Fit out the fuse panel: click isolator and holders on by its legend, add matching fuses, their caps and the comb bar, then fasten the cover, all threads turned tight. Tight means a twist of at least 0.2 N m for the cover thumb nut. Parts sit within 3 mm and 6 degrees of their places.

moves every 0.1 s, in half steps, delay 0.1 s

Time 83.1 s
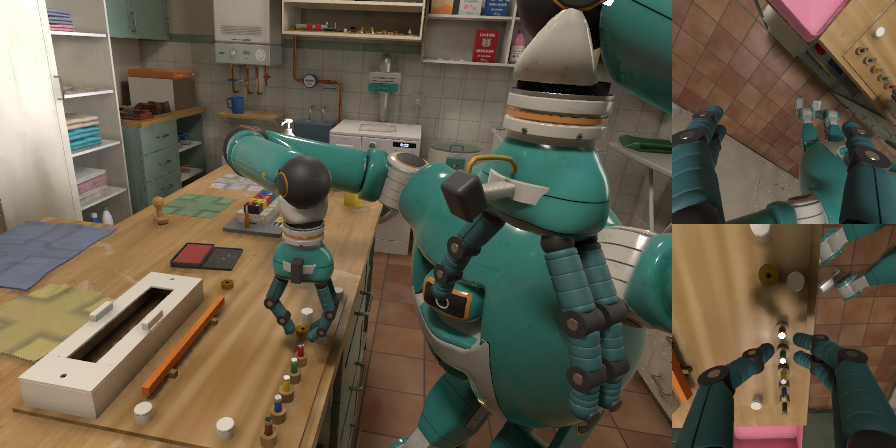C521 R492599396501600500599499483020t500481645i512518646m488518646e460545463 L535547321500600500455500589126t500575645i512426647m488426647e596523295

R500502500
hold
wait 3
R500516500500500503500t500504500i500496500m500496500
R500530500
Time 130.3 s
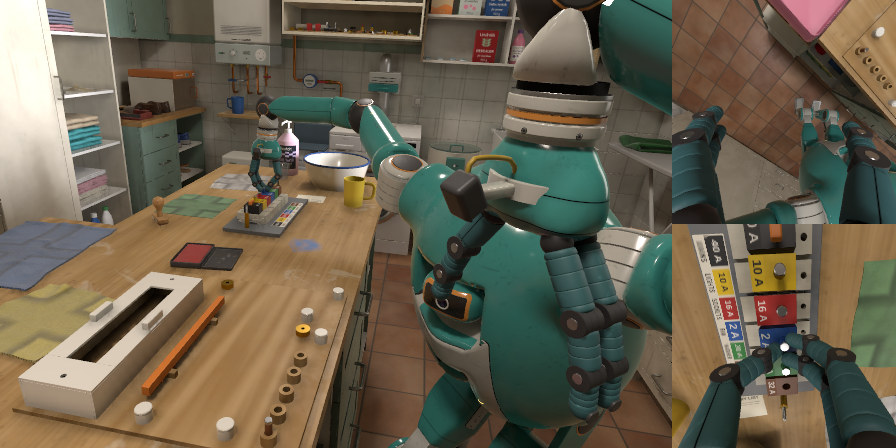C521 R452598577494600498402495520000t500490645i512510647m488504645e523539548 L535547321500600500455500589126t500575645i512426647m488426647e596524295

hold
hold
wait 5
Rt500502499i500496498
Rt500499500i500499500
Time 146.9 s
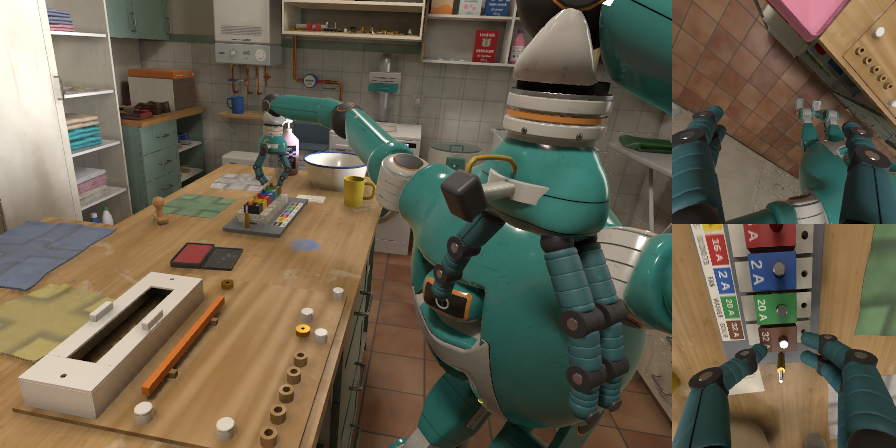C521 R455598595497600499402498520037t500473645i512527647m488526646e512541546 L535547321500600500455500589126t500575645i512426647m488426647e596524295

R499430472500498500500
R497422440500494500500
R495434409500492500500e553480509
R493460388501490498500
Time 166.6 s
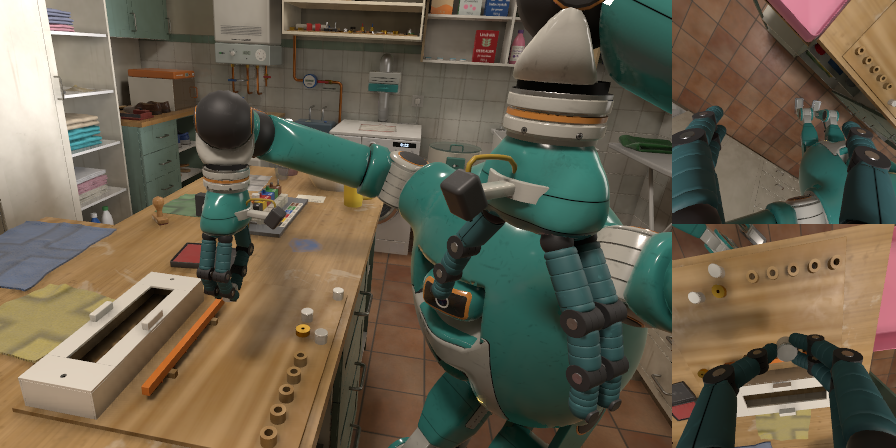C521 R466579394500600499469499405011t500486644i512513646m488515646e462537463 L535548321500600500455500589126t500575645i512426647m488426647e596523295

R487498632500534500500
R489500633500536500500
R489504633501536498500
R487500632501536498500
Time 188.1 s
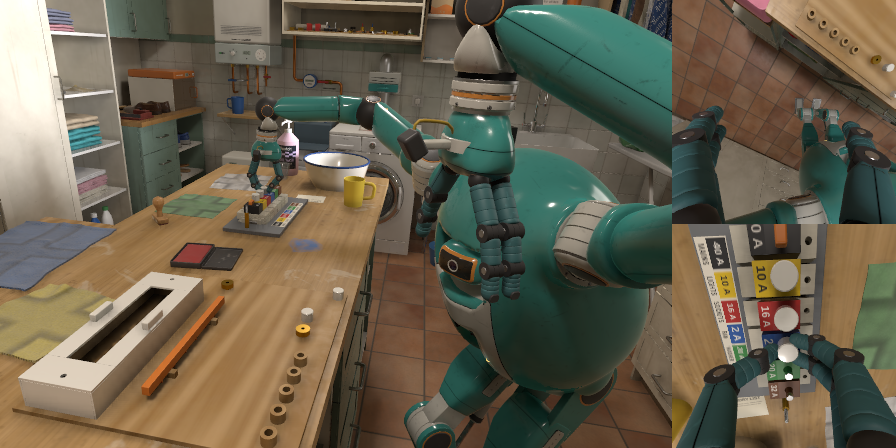C521 R452598576495600501402495519011t500487644i512514646m488515646e529539576 L534548357500600500469499595126t500575645i512426647m488426647e590524322

R500500500t500498500i500502500m500502500
R500494500498500499500t500497499i500503500m500503500
R500486500t500491500i500508500m500508500
R501460496t500489500i500511500m500511500
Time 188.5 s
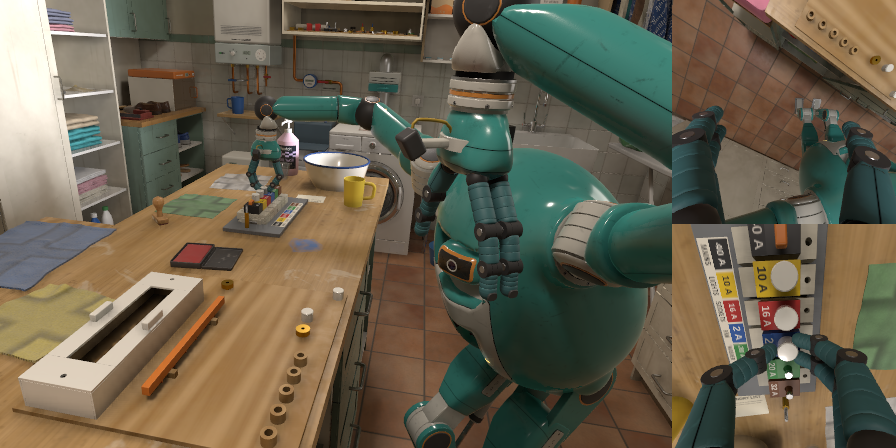C521 R452597576496600500402496519018t500483645i512518646m488519646e528539576 L534547358500600500469500595126t500575645i512426647m488426647e590524322

R505434484500498500500m500508500
R511422451500486500500t500495501i500504501m500503501
R522428417501472498500
R528454391501458498500
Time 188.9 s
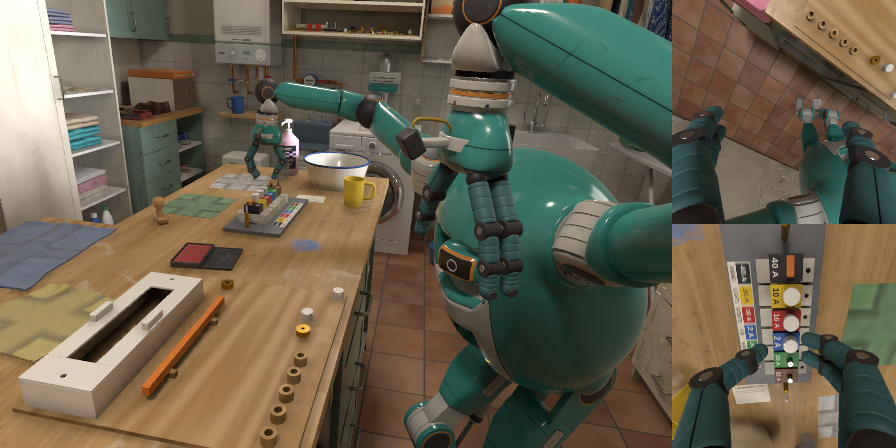C521 R454584568496600500401496512037t500473645i512527647m488527646e529538576 L534547358500600500469500595126t500575645i512426647m488426647e590524322

R532480379500450500500
R534496373498442499500
R532500372500434497500
R530500371500428497500
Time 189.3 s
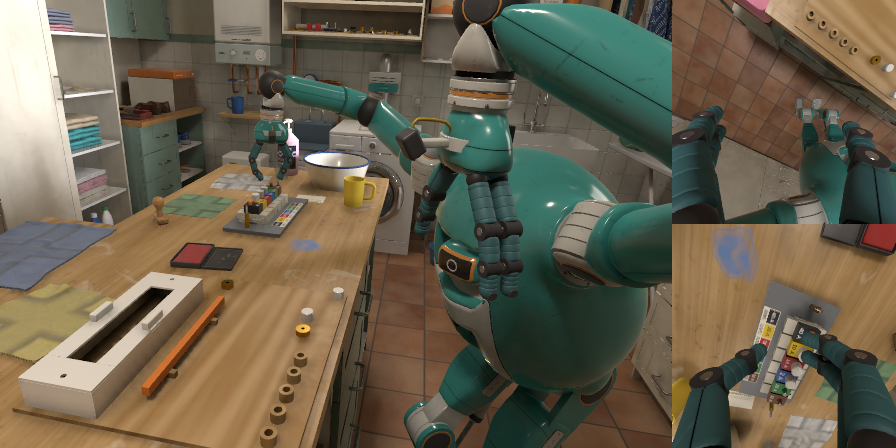C521 R461579543496600499404496474037t500472646i512526647m488527647e528537575 L534547358500600500469500595126t500575645i512426647m488426647e590524322

R530500371500426497500
R531502374500424497500e448502469
R531502376498422499500
R531498376498422499500
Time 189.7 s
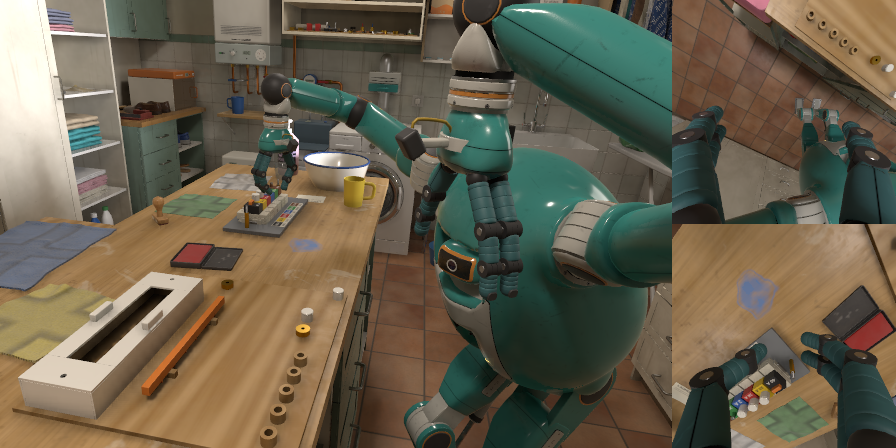C521 R468579515498600499432498426037t500472646i512526647m488527647e519539570 L534547358500600500469500595126t500575645i512426647m488426647e590524322

R532500379500422497500
R530500381501422498500
R530502381500422500500
R530500378500424500500e434502417
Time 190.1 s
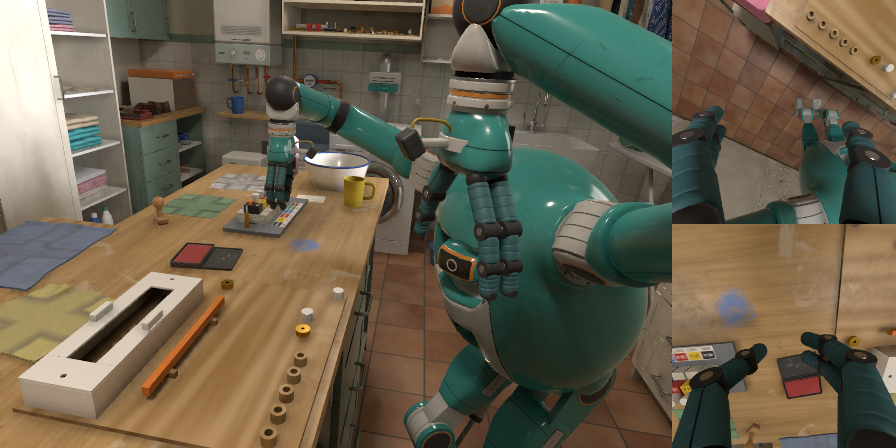C521 R475579490500600499485499401037t500472646i512526647m488527647e504540558 L534547358500600500469500595126t500575645i512426647m488426647e590524322

R531500376500424500500
R534500373500424500500
R532502372500426500500
R532502372500432500500e462496380
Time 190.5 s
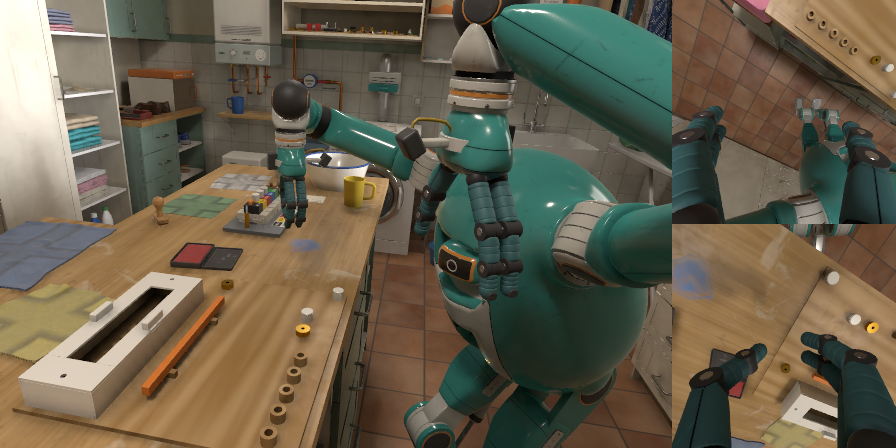C521 R482579463500600500540500409037t500472646i512526647m488527647e490541537 L534547358500600500469500595126t500575645i512426647m488426647e590524322

R534508373500436500500e476480383
R532530382500442500500e485494392 Le500500500
R527558399498450499500e487520406
R517580433498464499500
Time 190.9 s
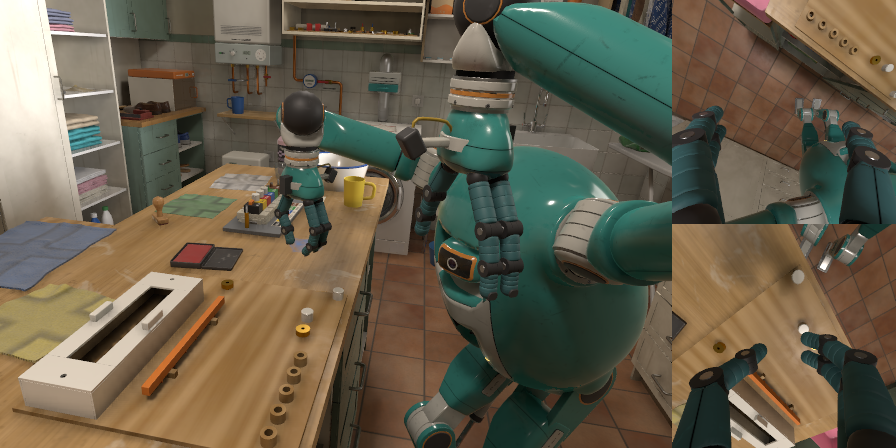C521 R489584437500600501577501436037t500472646i512526647m488527647e484539511 L534548358500600500470500595126t500575645i512426647m488426647e591523322

R509580464497476500500
R504572488
R501556498499498502500
R500532500
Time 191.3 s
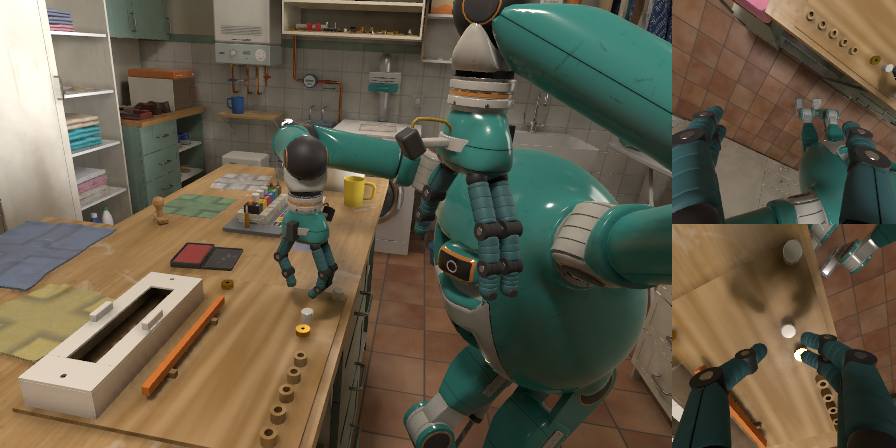C521 R490600430500600501586500448037t500472646i512526647m488527647e482548502 L534547358500600500469500595126t500575645i512426647m488426647e590524322

hold
R500502500
hold
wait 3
R506520499t500506500i500494500m500494500
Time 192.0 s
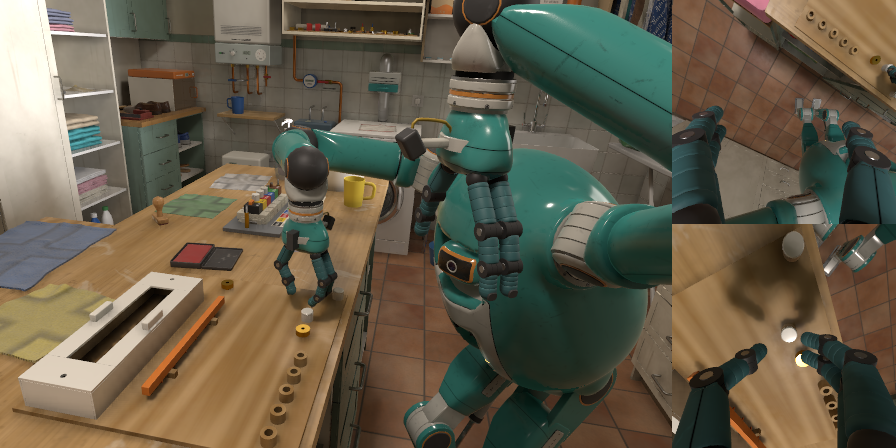C521 R490603430500600500586500448037t500472646i512526647m488527647e482550503 L534547358500600500469500595126t500575645i512426647m488426647e590524322

R510538500
R509542502t500506500i500494500m500494500
R503532502t500506500i500494500m500494500
R500522500t500505500i500494500m500494500
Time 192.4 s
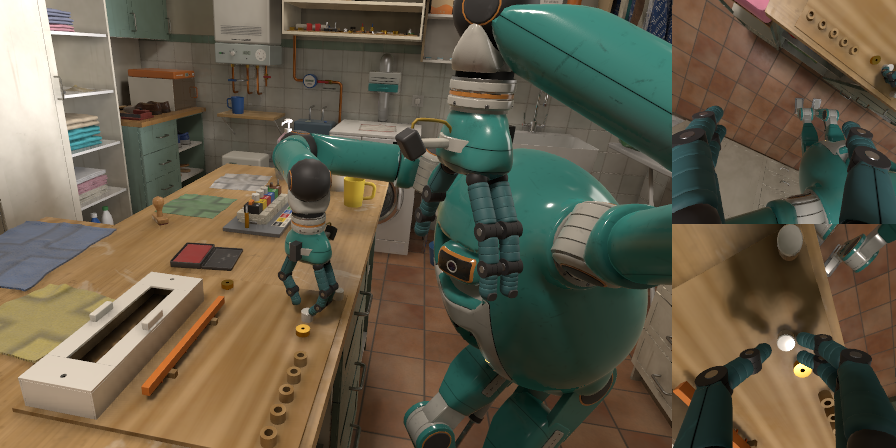C521 R492609430500600500586500448026t500478646i512521647m488521647e482554503 L534547358500600500469500595126t500575645i512426647m488426647e590524322

R500516500t500505500i500494500m500494500
Rt500505500i500494500m500494500
Rt500501499i500498499m500499499
Rt500509496i500493497m500493497
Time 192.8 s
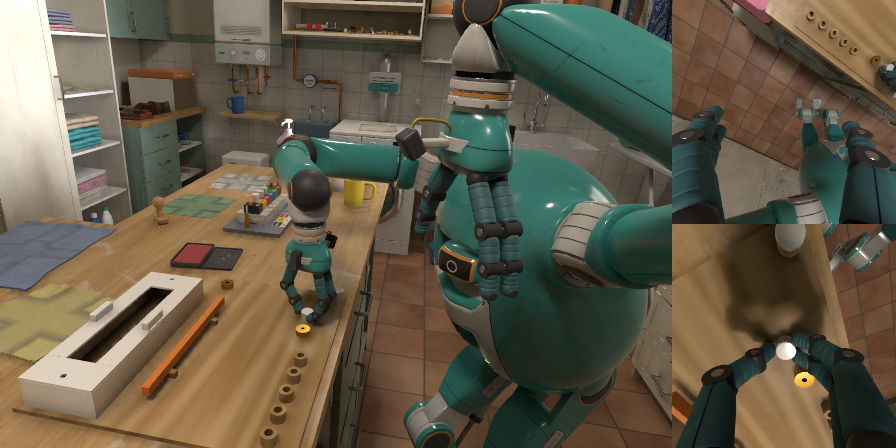C521 R492612430500600500586500448016t500483646i512516647m488516647e481556503 L534547358500600500469500595126t500575645i512426647m488426647e590524322

Rt500518492i500487494m500487494
Rt500523488i500482492m500482492
Rt500522489m500483493
R500496500m500483493
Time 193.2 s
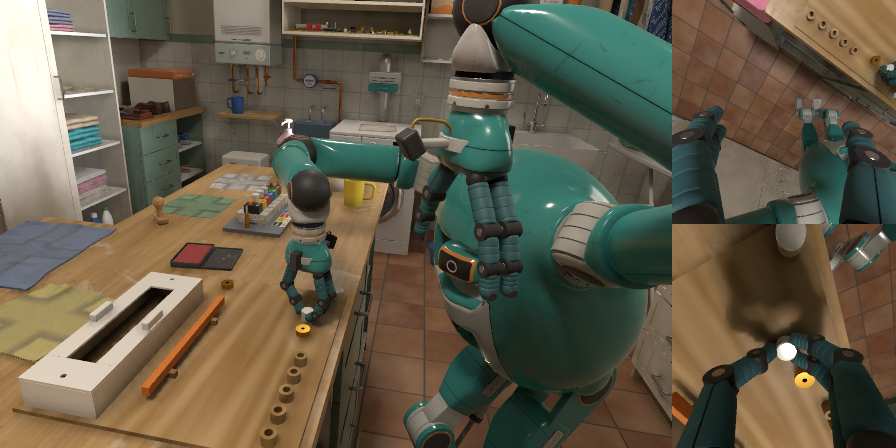C521 R492612430500600500586500448011t500486644i512514646m488514646e481556503 L534547358500600500469500595126t500575645i512426647m488426647e590524322

R500468500t500520491
R500434500
R498402503500510500500e508442503
R498386513500524500500e511430508
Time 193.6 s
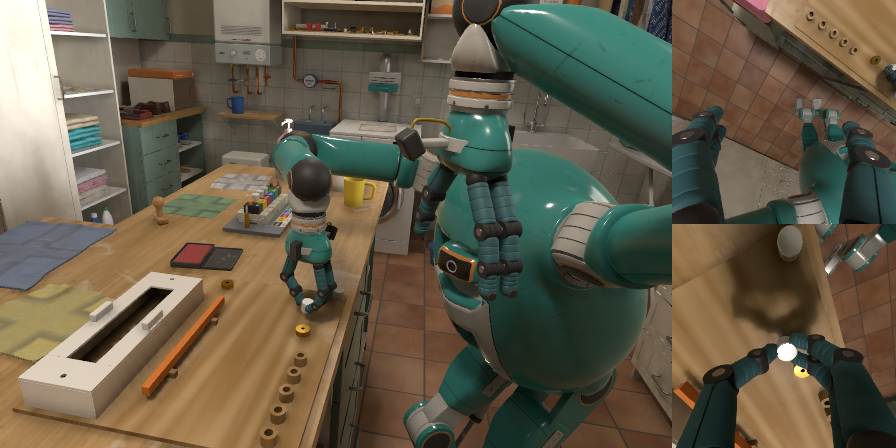C521 R492605430500600500585500448011t500486644i512514646m488514646e482552503 L534547358500600500469500595126t500575645i512426647m488426647e590524322

R490388540500536500500e513436537
R483410574500544497500e512456568
R475442601500552497500e518470597
R471476617501558498500e523488614
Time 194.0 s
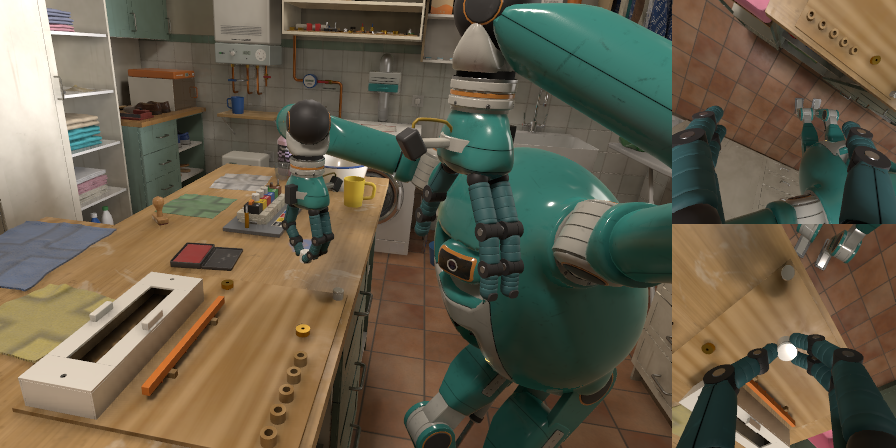C521 R490583438500600499570500429011t500486644i512514646m488514646e484539511 L534547358500600500470499595126t500575645i512426647m488426647e591523322

R469494624500562500500e533496621
R469496626500564500500e543500621
R469498626500568500500e555494615
R469502626501572498500
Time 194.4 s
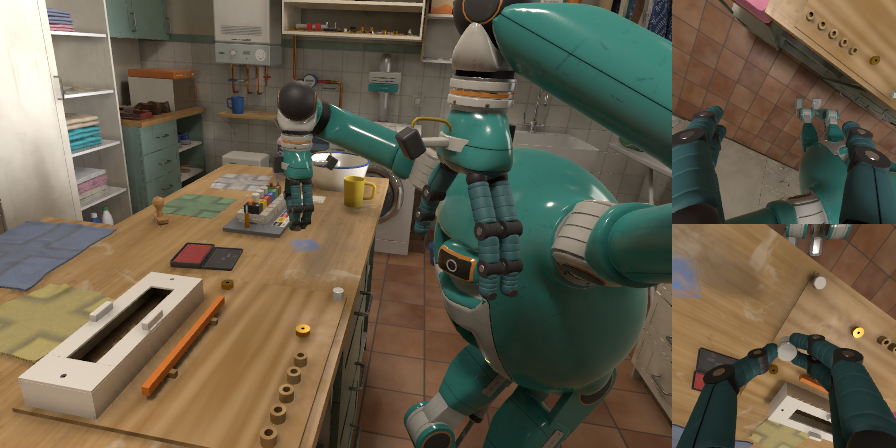C521 R483579464500600499532499405011t500486644i512514646m488514646e491538537 L534547358499600500470499595126t500575645i512426647m488426647e590524322

R470500625500574500500
R470500625500574500500
R470500625500574500500
R469500624500574500500
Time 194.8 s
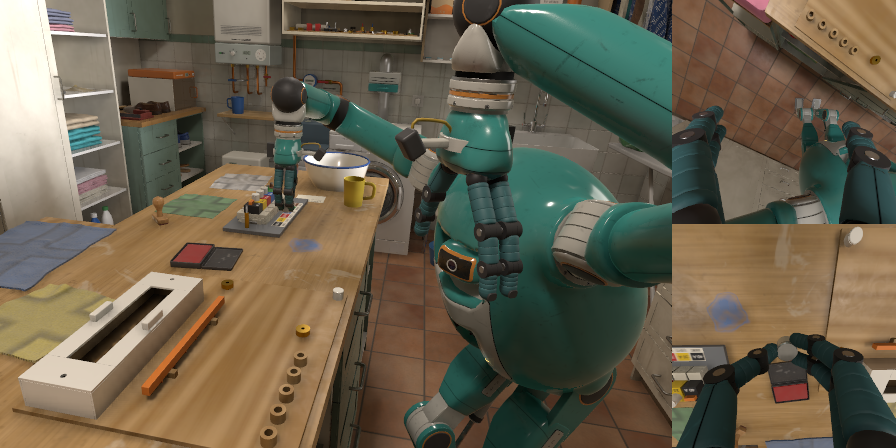C521 R477580491500600498478498402011t500486644i512514646m488514646e506538559 L534547358500600500469499595126t500575645i512426647m488426647e590524322

R468500625500574500500
R469500626502574501500
R470500625502574501500
R470500625502572501500
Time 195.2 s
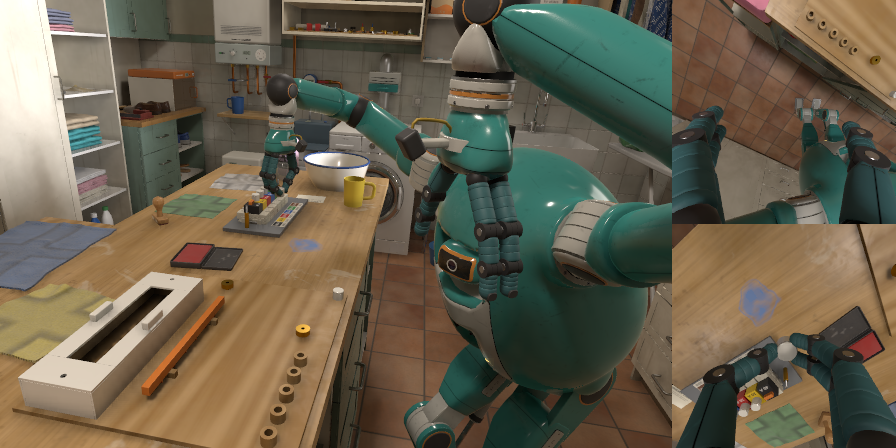C521 R470580518499600498430497429011t500486644i512514646m488514646e521538571 L534547358500600500469499595126t500575645i512426647m488426647e590524322

R470500625502568501500
R470500625502564501500
R469500624500560503500
R469502624500556503500
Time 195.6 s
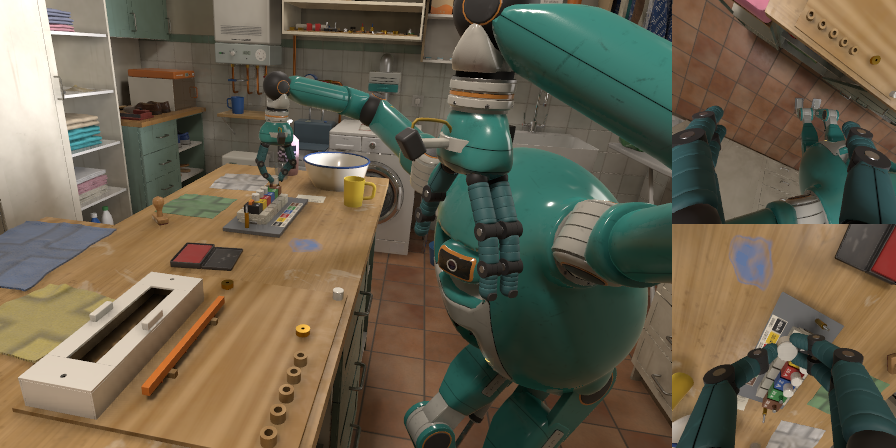C521 R464579545497600499404497473011t500486644i512514646m488514646e530537576 L534547358500600500469499595126t500575645i512426647m488426647e590524322

R472504623502550501500
R471506620502542501500
R474518603502530501500
R480532582502520501500
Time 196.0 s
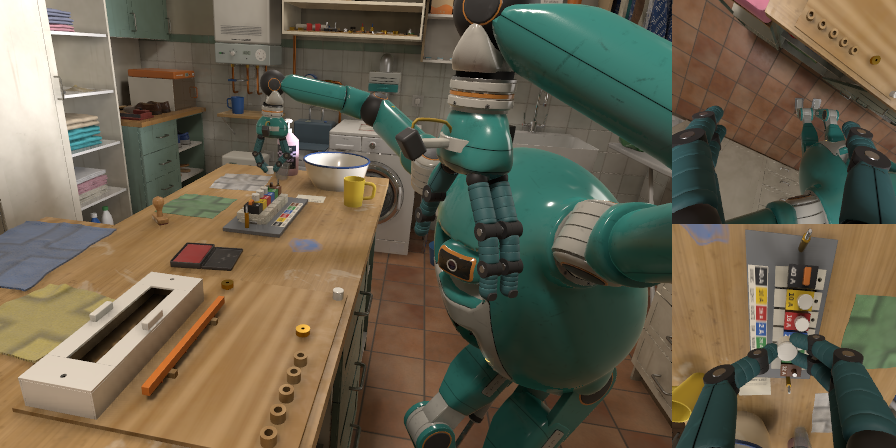C521 R457580572496600500401496510011t500486644i512514646m488514646e531537577 L534547358500600500469500595126t500575645i512426647m488426647e590524322

R487540552
R493540527500502500500
R497526510
R499512502
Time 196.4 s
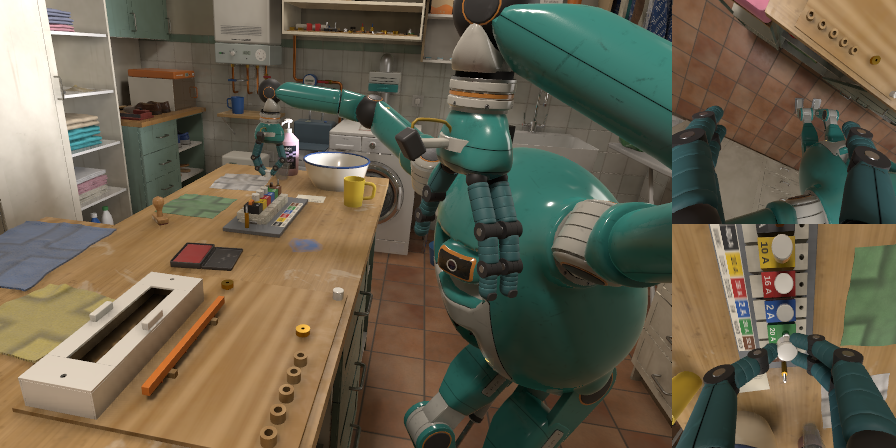C521 R454588584496600500402496519011t500486644i512514646m488514646e529538576 L534547358500600500469500595126t500575645i512426647m488426647e590524322

R500504500502500501500
hold
hold
hold
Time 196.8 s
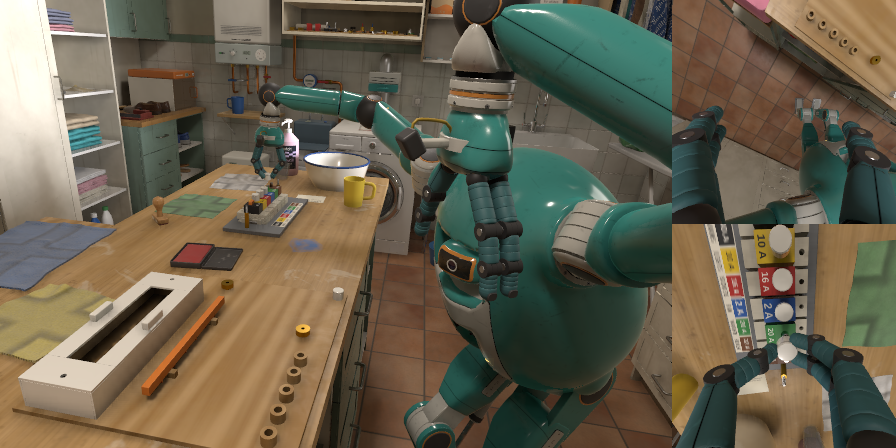C521 R454589585496600501402496519011t500486644i512514646m488514646e529538576 L534547358500600500469500595126t500575645i512426647m488426647e590524322

hold
R500512500
R499524502498500499500
R499526502
R499518502
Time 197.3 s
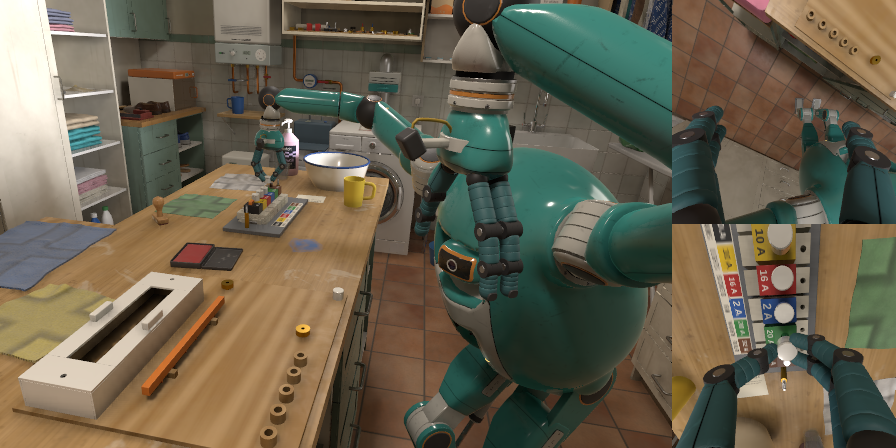C521 R454592585496600500402496519011t500486644i512514646m488514646e529539576 L534547358500600500469500595126t500575645i512426647m488426647e590524322

R500512500
R500508500
R500506500
Rt500519491i500482492
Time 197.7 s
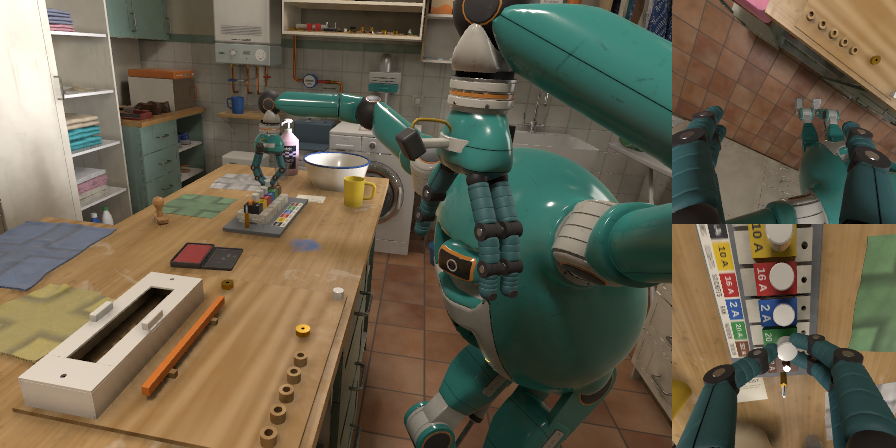C521 R454595585496600500402496520011t500486644i512514646m488514646e529539576 L534547358500600500469500595126t500575645i512426647m488426647e590524322

hold
hold
R500506500
R500514500
R500518500
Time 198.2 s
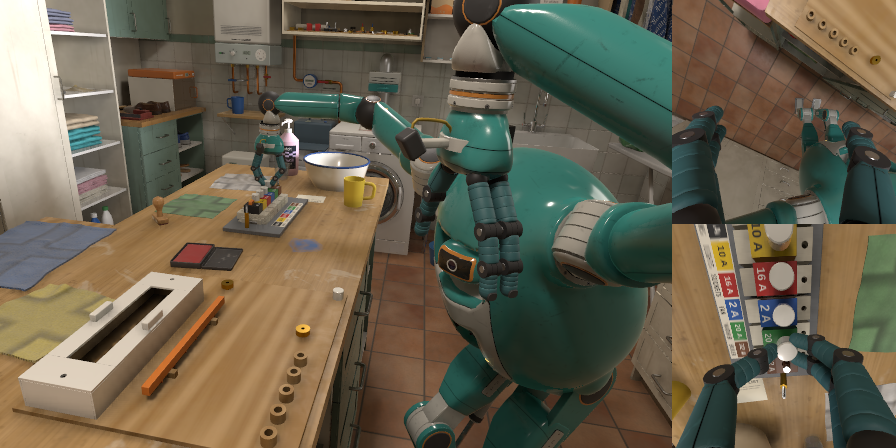C521 R454596585496600500402496519011t500486644i512514646m488514646e529539576 L534547358500600500469500595126t500575645i512426647m488426647e590524322

R500516500
R500514500
R500518500
R500522500
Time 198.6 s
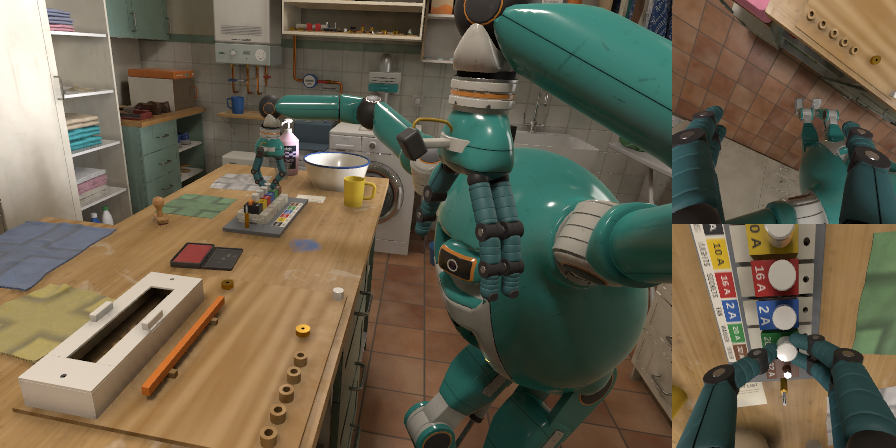C521 R454598585496600500402496520010t500486644i512514646m488514646e529539576 L534547358500600500469499595126t500575645i512426647m488426647e590524322

R499524502
R499522502t500520490i500484494
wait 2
R499510502t500510496i500491497m500492497
R499502502t500500501i500499500m500499500
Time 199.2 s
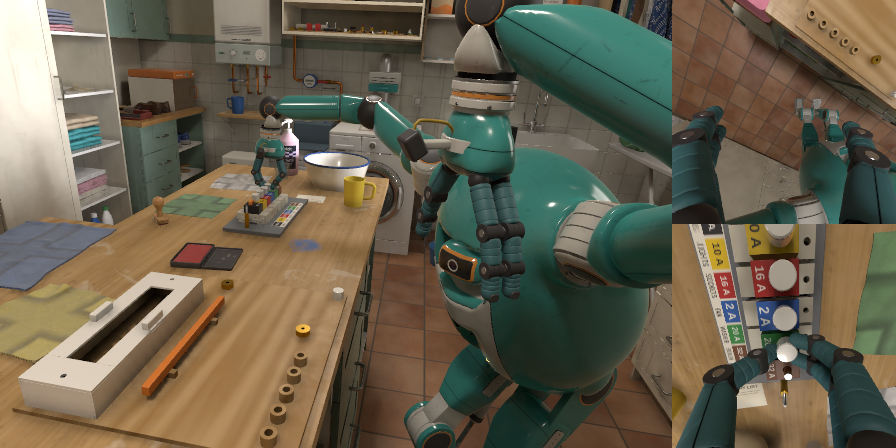C521 R454598585495600500402495520010t500487644i512513645m488513645e530539576 L535548357500600500469499595126t500575645i512426647m488426647e590524322

R499498502t500499500i500501500m500501500
R500496500t500498500i500502500m500503500
R500492500t500497499i500503500m500504500
R500484500t500492500i500508500m500508500
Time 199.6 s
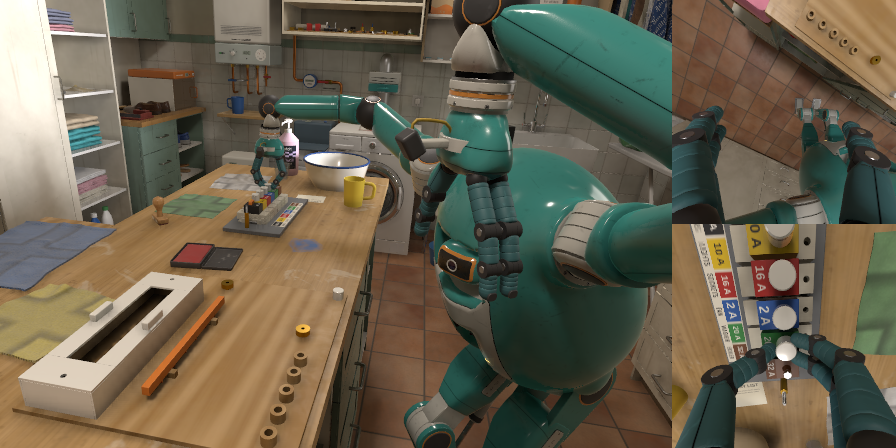C521 R454598585496600500402496519015t500483645i512516646m488516646e529539576 L534547358500600500469500595126t500575645i512426647m488426647e590524322

R501460496t500489500i500511500m500510500
R505438484500498500500t500492500i500509500
R513428455500492500500t500496500i500504500
R524430423500482500500
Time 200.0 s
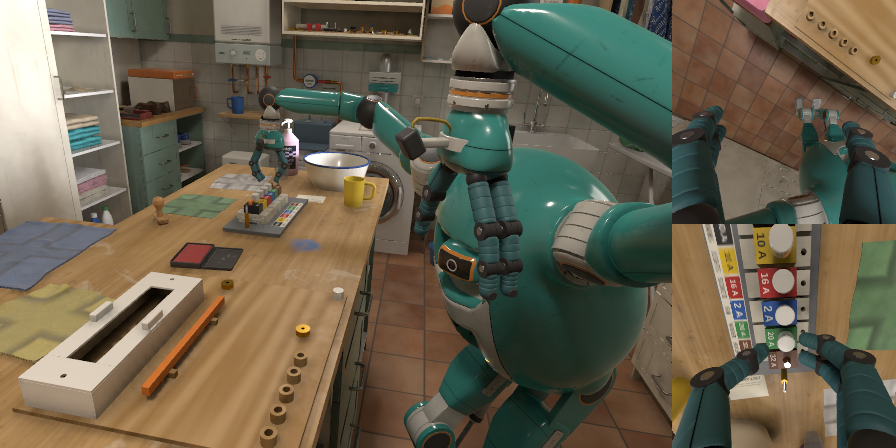C521 R454590583496600500402496519035t500474645i512526646m488525646e530538576 L534547358500600500469500595126t500575645i512426647m488426647e590524322

R532452399501472498500t500500501
R536478387500466497500m500500501
R536496380500460497500
R536500380498456499500
